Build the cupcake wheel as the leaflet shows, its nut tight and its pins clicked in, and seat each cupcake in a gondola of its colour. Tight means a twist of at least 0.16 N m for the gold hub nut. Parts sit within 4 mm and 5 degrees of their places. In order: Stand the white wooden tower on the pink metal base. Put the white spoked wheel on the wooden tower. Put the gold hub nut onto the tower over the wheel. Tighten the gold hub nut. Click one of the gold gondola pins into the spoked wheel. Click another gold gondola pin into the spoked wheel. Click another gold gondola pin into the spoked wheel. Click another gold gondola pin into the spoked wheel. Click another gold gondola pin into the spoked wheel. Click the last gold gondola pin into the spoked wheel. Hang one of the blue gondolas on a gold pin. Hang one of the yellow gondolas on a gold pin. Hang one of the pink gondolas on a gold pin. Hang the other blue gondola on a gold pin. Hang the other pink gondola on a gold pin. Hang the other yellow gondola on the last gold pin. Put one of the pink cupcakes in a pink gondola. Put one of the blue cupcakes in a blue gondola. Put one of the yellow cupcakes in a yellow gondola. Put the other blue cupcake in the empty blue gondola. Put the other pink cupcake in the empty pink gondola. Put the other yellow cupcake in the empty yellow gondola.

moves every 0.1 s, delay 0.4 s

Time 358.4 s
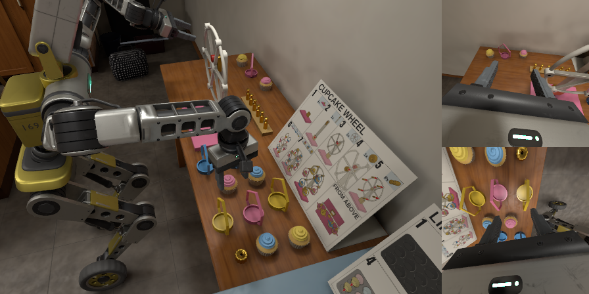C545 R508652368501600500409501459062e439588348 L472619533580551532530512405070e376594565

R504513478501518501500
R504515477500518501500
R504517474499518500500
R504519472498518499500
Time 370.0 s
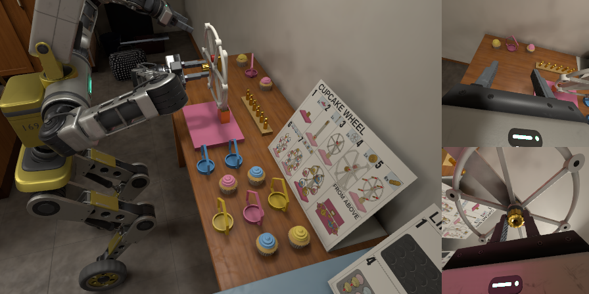C545 R490628477596500527477451584032e467604401 L470619540575558531533507406070e372597567

R500500500521500505500
R500500500542500511500e510527494
R501500500549500514500
R501501500549500514500
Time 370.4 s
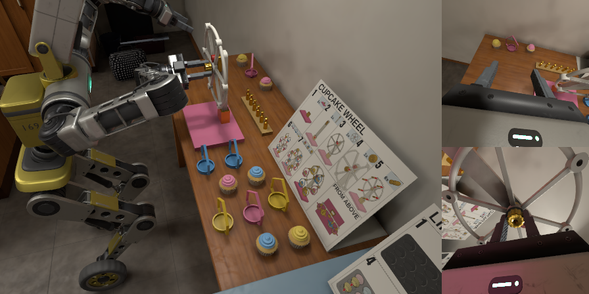C545 R491628477596500527476451584032e467604401 L470618540575558531533507406070e372597567

R501501500549500513500e506535497
R500501500549500514500
R501501500549500514500
R501501499549500514500e500537499
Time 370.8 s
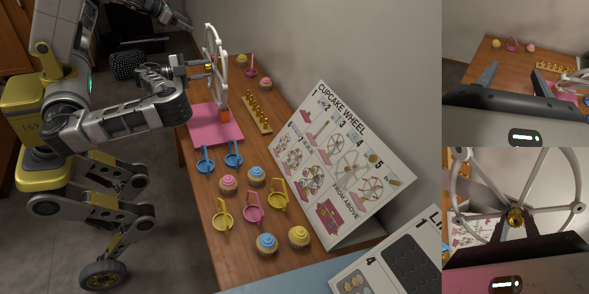C545 R491628477596500527488410541032e471618399 L470618540575558531533507406070e372597567

R501502500549499514500
R500502500549499514500e496534502
R500502500549500514500
R501502501549500515500
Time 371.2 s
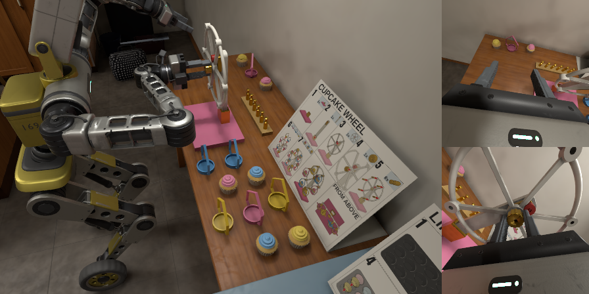C545 R491628477596499527508406468032e472634398 L470619540575558531533507406070e372597567

R501502501549499515500e489535508
R500502500548499514500
R500502500548499514500e485534509
R500502501549499515500
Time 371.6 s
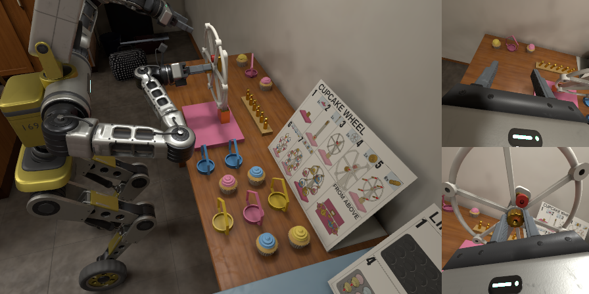C545 R491628477596498527524457413032e469650400 L470619540575558531533507406070e372597567

R500502501549499515500e481531512
R500502501546499513500
R500502501528499509500
hold
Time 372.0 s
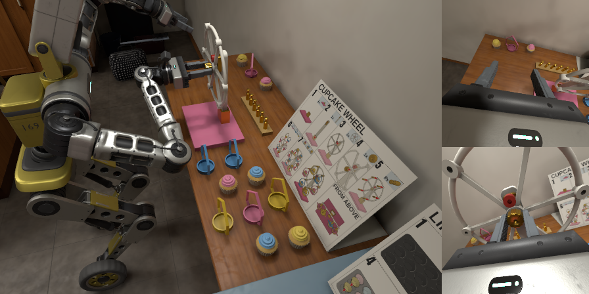C545 R491628477596499527526532409032e463665404 L470619540575558531533507406070e372597567

R500502501501500501500
hold
hold
R500500500500500500500
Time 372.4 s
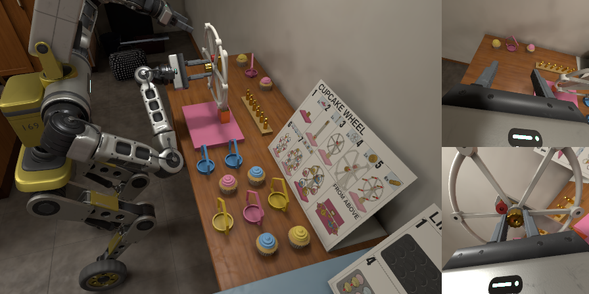C545 R491628477596499527518578439032e457672408 L470618540575558531533507406070e372597567

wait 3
R500501501479499495514
R499502501458500489500e518476489
R499501500452500487500
R499500500452500487500e518468489
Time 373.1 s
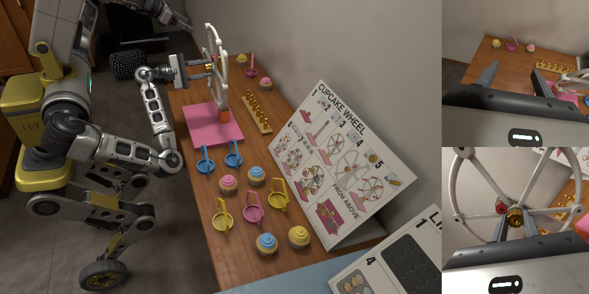C545 R491628476596499526517578440032e457673408 L470619540575558531533507406070e372597567

R499500500453500487500
R500500500453501487500e514466492
R500500500452501487500
R500499500452500487500
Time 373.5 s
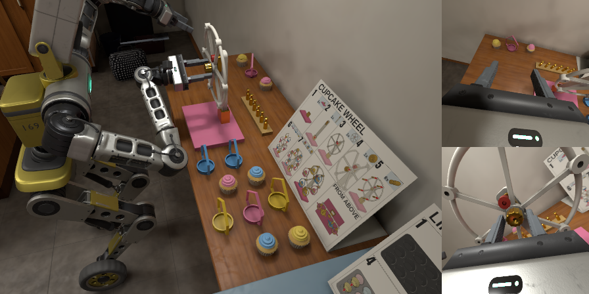C545 R491628477596499527526528408046e465661403 L470619540575558531533507406070e372597567

R499500500453500488500e508466495
R499500499453501487500
R499500500452500487500e504462498
R499500500452500487500
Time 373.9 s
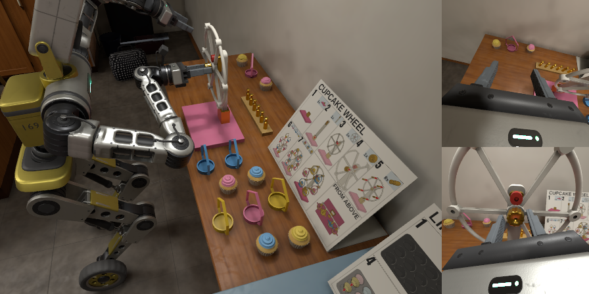C545 R491628477596499527523453415046e470646400 L470618540575558531533507406070e372597567

R499500500453501487500
R499500500453501487500
R499500500452500487500e496464502
R499500500452500488500
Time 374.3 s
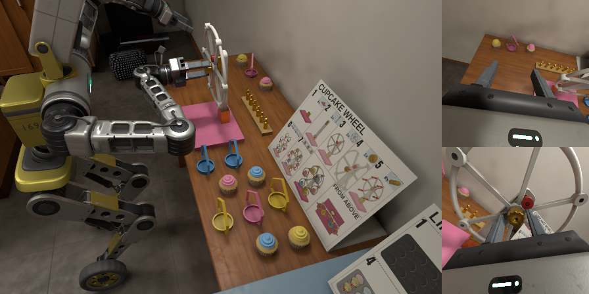C545 R490628477596499527505403478046e472630398 L470619540575558531533507406070e372597567

R499500500453500488500
R499500500456500488500e491467504
R500500499473500492500
R500500500
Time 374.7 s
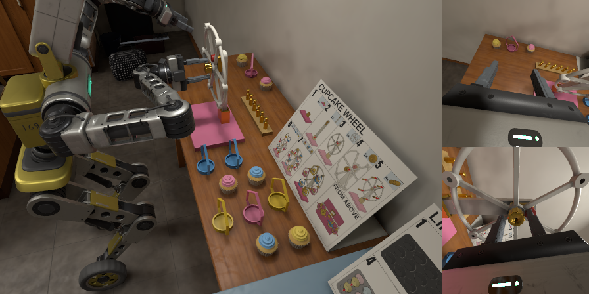C545 R490628476596499527487410541046e470615399 L470618540575558531533507406070e372597567

R500500500499500500500
R500500500500500500483
hold
hold
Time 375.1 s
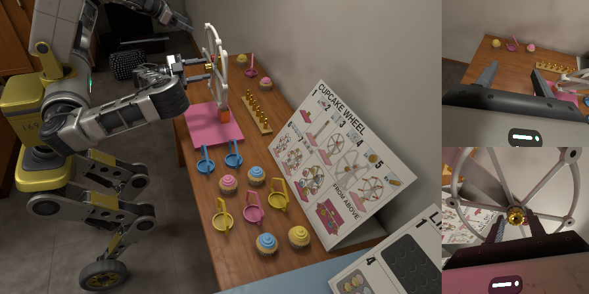C545 R489628476596499527477444580046e468606400 L470619540575558531533507406070e372597567

hold
hold
R500500500500500501494
hold
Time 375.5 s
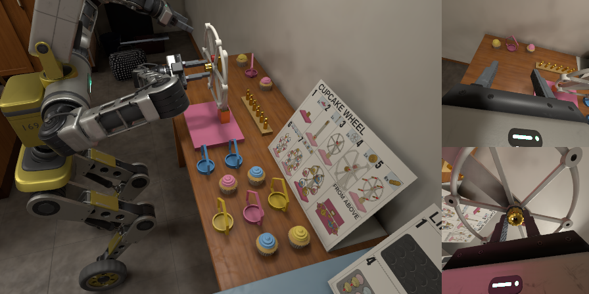C545 R489628476596499527477444580033e468606400 L470618540575558531533507406070e372597567

hold
R500500501521500506500
R500501501542500512500
R501500499548500514500e508535496
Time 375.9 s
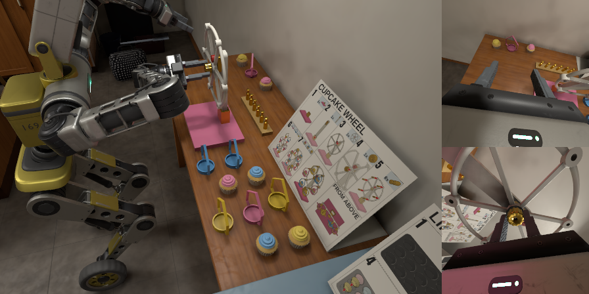C545 R489628476596499527477444580033e468606400 L470619540575558531533507406070e372597567

R501501499548500514500
R500501500549500514500e504534499
R500501500549500514500
R501501500548500514500
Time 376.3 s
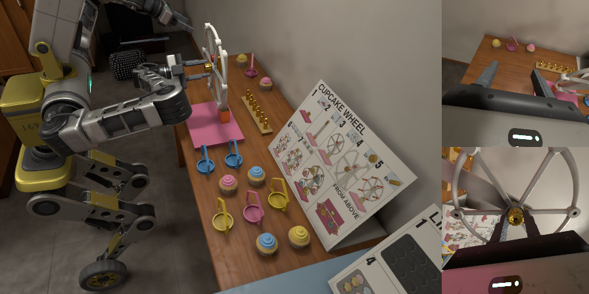C545 R489628477596499527485415551033e471616399 L470618540575558531533507406070e372597567

R501501500548500515500e499536501
R500502500549500515500
R500502500549500514500
R500502500548499514500e492535504
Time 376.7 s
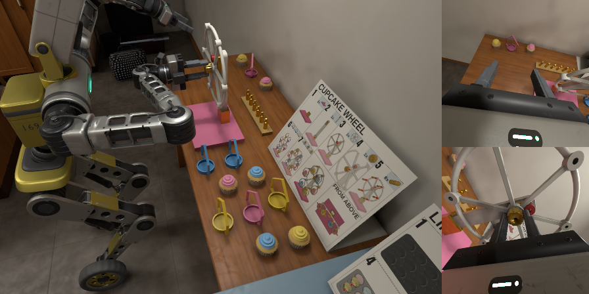C545 R489628477596499527505402479033e472632399 L470619540575558531533507406070e372597567

R500502500548499514500
R500502500549499514500e488534507
R500502501549499514500
R500502501548499514500e484533510
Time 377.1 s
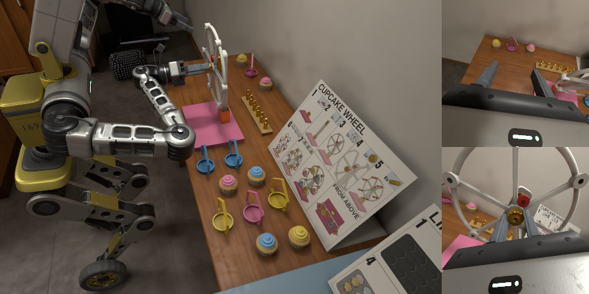C545 R489628476596499527523454414033e470648400 L470618540575558531533507406070e372597567

R500502501548499514500
R500502501549499514500e480531512
R500502501545499513500
R500502501527499509500
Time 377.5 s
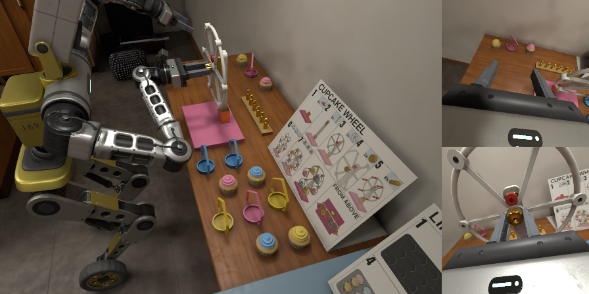C545 R490628476596498527526521406033e464663404 L470619540575558531533507406070e372597567

R500502501509499503500
hold
hold
R500500500500500500500
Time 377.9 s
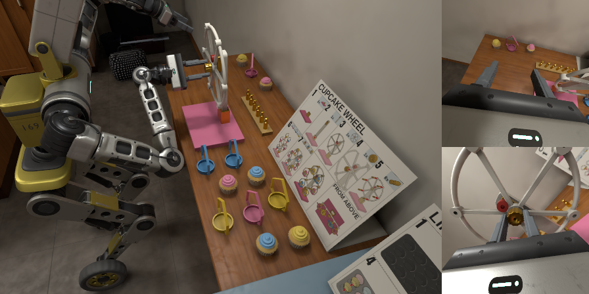C545 R490628476596499526517579442033e456674409 L470619540575558531533507406070e372597567

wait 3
R500501501477500494515
R500502501455500488513e520474488
R500501501449500486500
R500500500449500486500e520466488
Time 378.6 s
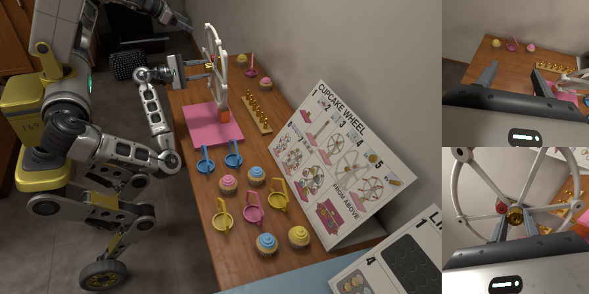C545 R490628476596499527516582445033e455674409 L470619540575558531533507406070e372597567

R500500500448501486500
R500499500448501486500e516463492
R500500500448500486500
R500500500449500486500e511462492
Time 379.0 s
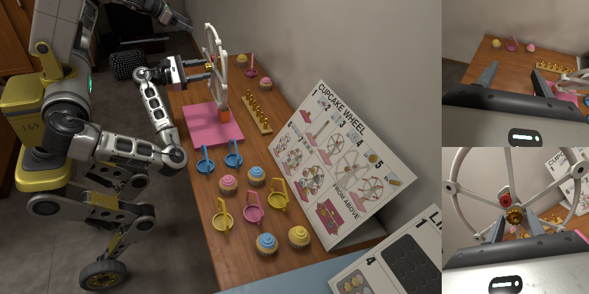C545 R490628476596499527527509404046e464662403 L470618540575558531533507406070e372597567

R500500500449500486500
R501500500449501486500
R500500500449501486500e504461498
R500500500448501486500
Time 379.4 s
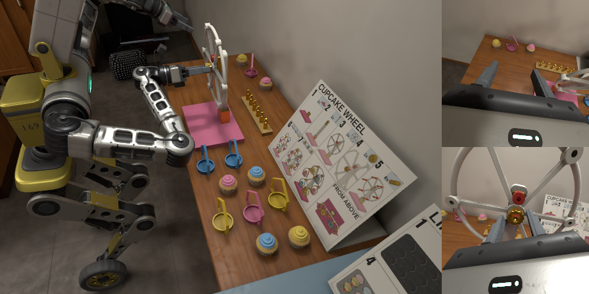C545 R490628476596499527519433428046e470645400 L470618540575558531533507406070e372597567

R500500500448500487500
R500500500449500487500e497462500
R500500500449500486500
R500500501449500486500
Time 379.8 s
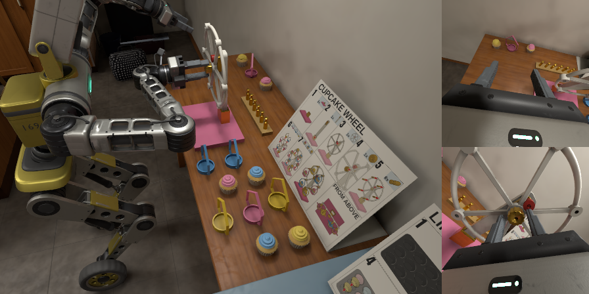C545 R490628476596499527502401489046e472628399 L470619540575558531533507406070e372597567

R500500501449500486500e490462506
R499500500452501487500
R499500499470501492500
R500500500
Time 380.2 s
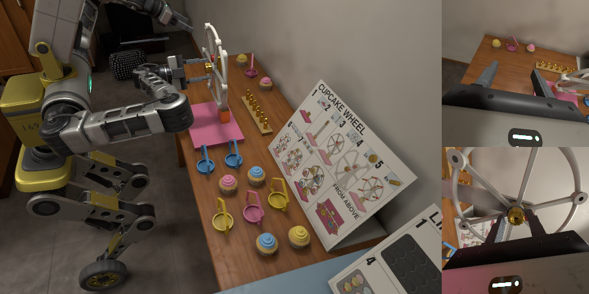C545 R490628476596499527482424563046e470612399 L470618540575558531533507406070e372597567

hold
R500500500500500500483
R500500500
hold
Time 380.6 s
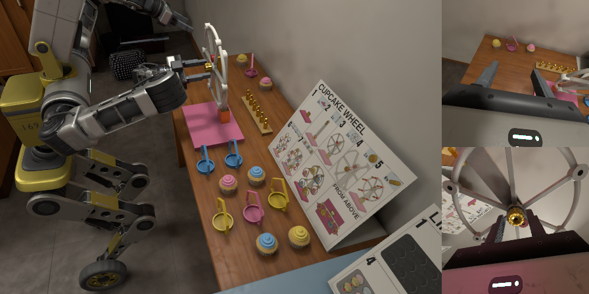C545 R490628476596499527475463590046e467602401 L470619540575558531533507406070e372597567

hold
hold
R500500500501500500494
hold
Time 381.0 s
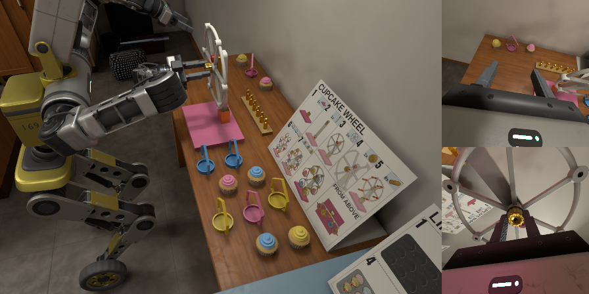C545 R490628476596500527475464590033e467602401 L470619540575558531533507406070e372597567

hold
R500500500522499506500
R500500500543499512500
R500500500550500514500e510534494
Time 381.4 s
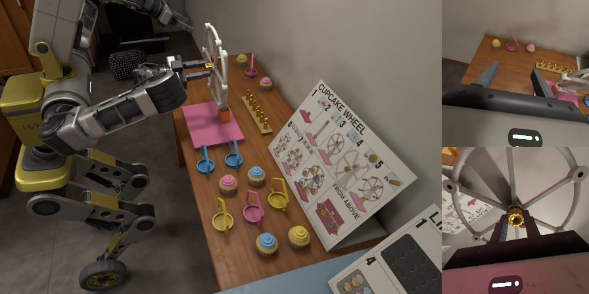C545 R490628476596499527475463589033e467602401 L470619540575558531533507406070e372597567

R500500500551500514500
R500500500551500514500
R500501500551500514500e505538498
R500501500551500514500
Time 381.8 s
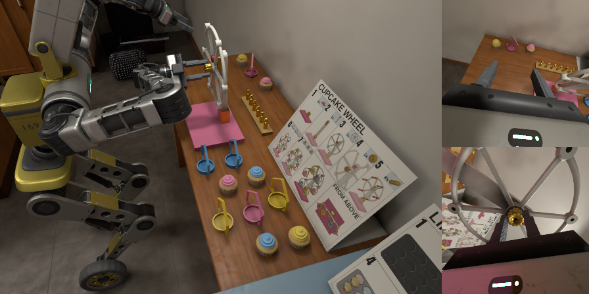C545 R490628477596499527485415550033e470613400 L470619540575558531533507406070e372597567

R500501500551500514500e500536501
R500502500551499515500
R500502500550499515500
R500502500550500515500e493537505
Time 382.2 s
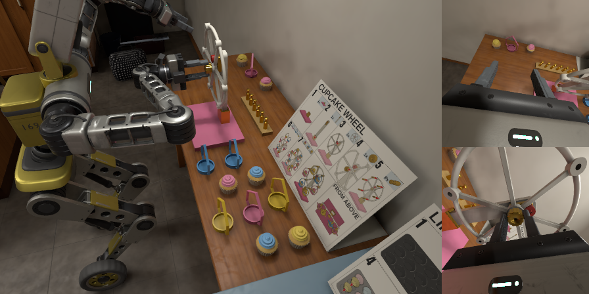C545 R490628477596499527503401484033e472630399 L470618540575558531533507406070e372596567

R500502500551500515500
R500503501551499515500e488537507
R500503501550499515500
R500503501550499515500e484535510
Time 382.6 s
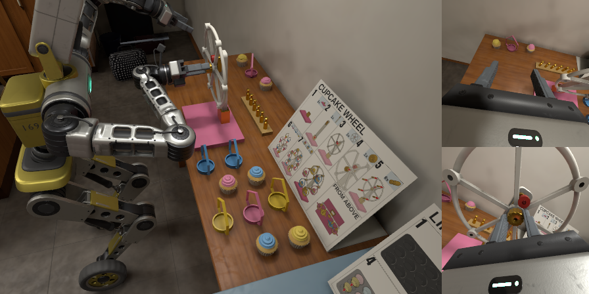C545 R490628476596499527522444420033e470646400 L470618540575558531533507406070e372597567

R500503501550499515500
R500503501550499515500e479533513
R500503501547499514500
R500502501529500509500
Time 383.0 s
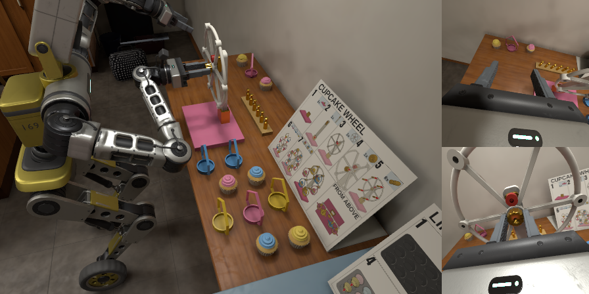C545 R490628476596499527526532409033e464662403 L470619540575558531533507406070e372597567

hold
R500502501501500501500
Re502498499
hold
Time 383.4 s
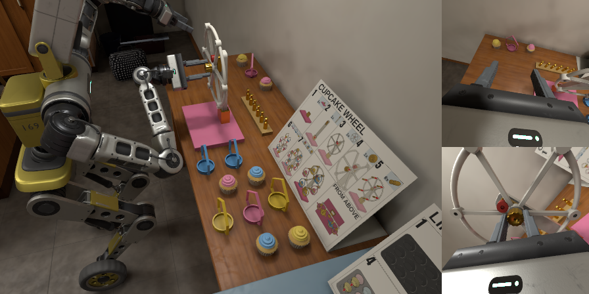C545 R490628476596499527517578440033e456674409 L470619540575558531533507406070e372597567

hold
R500500500500500500500
hold
hold
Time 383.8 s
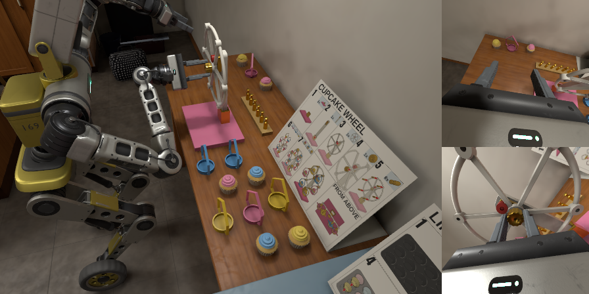C545 R490628476596499527517579441033e456674408 L470618540575558531533507406070e372597567

hold
R500501502477500494514
R499502502455500488513e520474489
R500502501449500487500
R500500500450500487500e519466488
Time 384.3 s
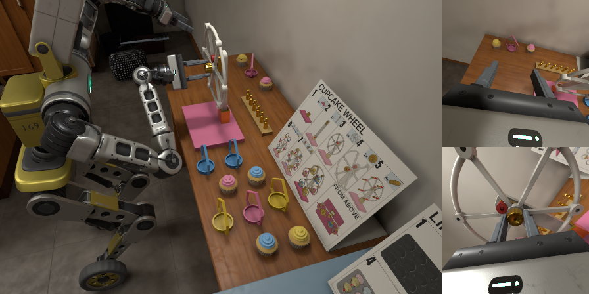C545 R490628476596499527517579441033e456674408 L470619540575558531533507406070e372597567

R500500500450500486500
R500500500449500486500e515465490
R500500500449501486500
R500500500450501486500e510464495
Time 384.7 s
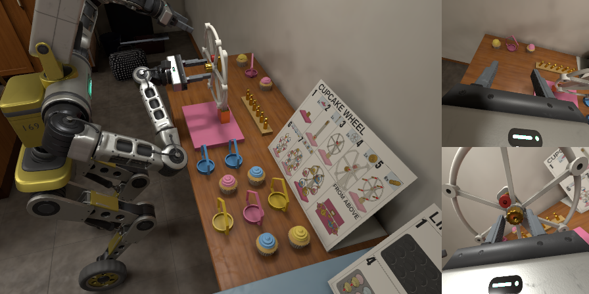C545 R490628477596499527526526407046e465661403 L470619540575558531533507406070e372597567

R500500500450500487500
R501500500450500487500e506463495
R500500500450500486500
R500500500450501486500e501461500
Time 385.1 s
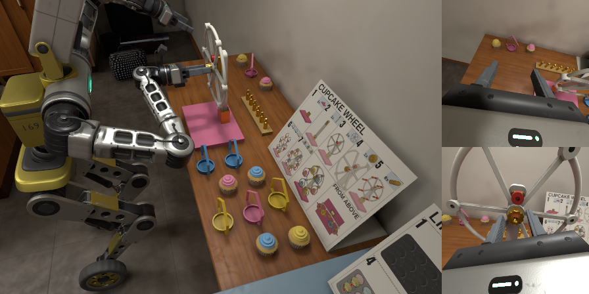C545 R490628477596499527521439423046e470645400 L470619540575558531533507406070e372597567

R500500500450501486500
R500500500449500487500
R500500500449500487500e495464501
R499499500450500486500
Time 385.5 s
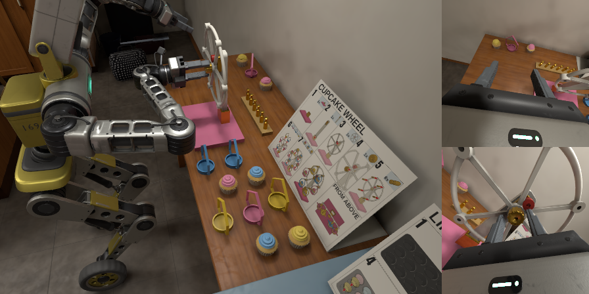C545 R490628476596499527505402479046e472629398 L470619540575558531533507406070e372597567

R499500501450500486500e490462506
R500500501450501486500
R500500500450501486500
R500500500453500488500
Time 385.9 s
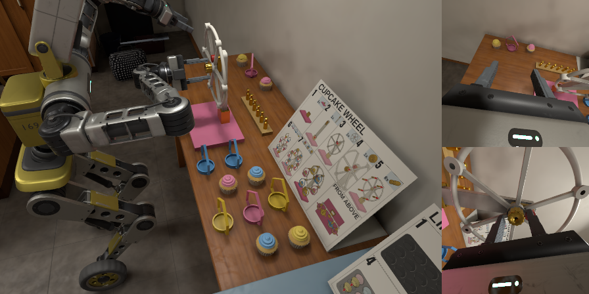C545 R490628476596499527484417554046e470612399 L470619540575558531533507406070e372597567

R500500500471500493500
R500500500
hold
R500500500500500500483
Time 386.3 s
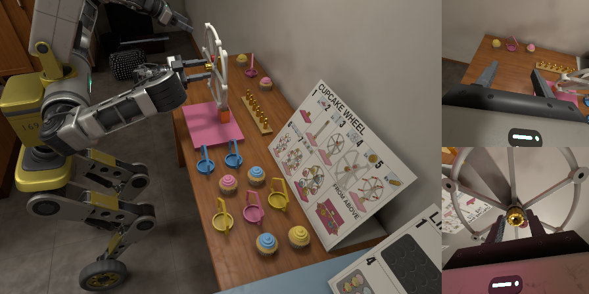C545 R490628477596499527473491596046e464597402 L470619540575558531533507406070e372597567

hold
R500500500
hold
hold
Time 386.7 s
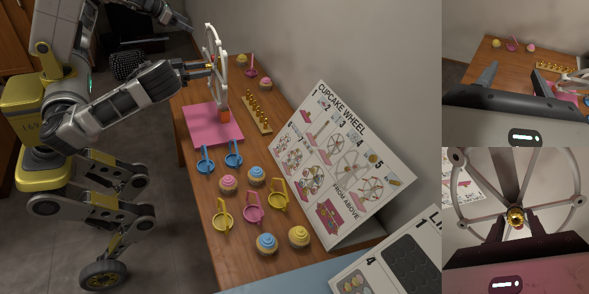C545 R490628476596500527473500596046e463596403 L470619540575558531533507406070e372597567

R500500500501500500495
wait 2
R500500500521500506500e505511497
R500500500542500512500
R500500500549500513500
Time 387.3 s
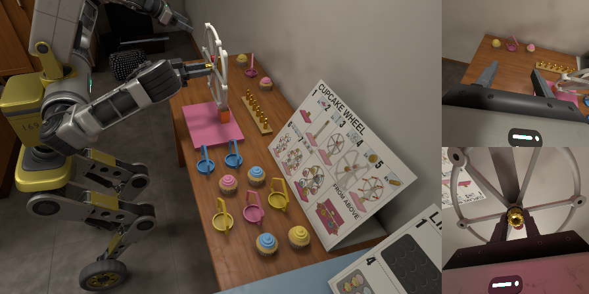C545 R490628476596499527473500596032e463596403 L470619540575558531533507406070e372597567

R500500500549500513500
R500500500549500514500
R500500500549500514500e508533496
R500500499549500514500
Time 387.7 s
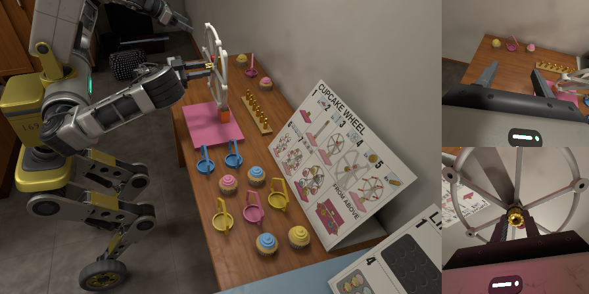C545 R490628477596499527475458587032e468605401 L470619540575558531533507406070e372597567

R500501500549500514500
R500501500549500514500e503535500
R500501500549500514500
R500502500548499514500
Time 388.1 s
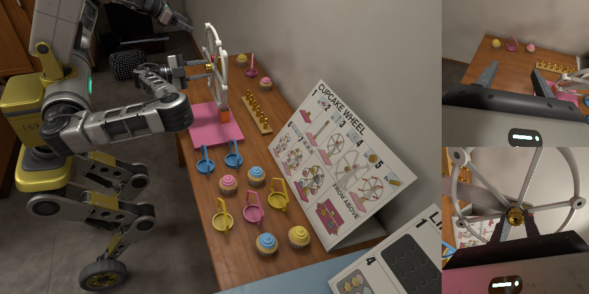C545 R490628477596499527490406533032e471621399 L470618540575558531533507406070e372597567

R500502500548499514500e496536502
R500502500549500515500
R500502501549499515500
R500502501549499514500e490535506
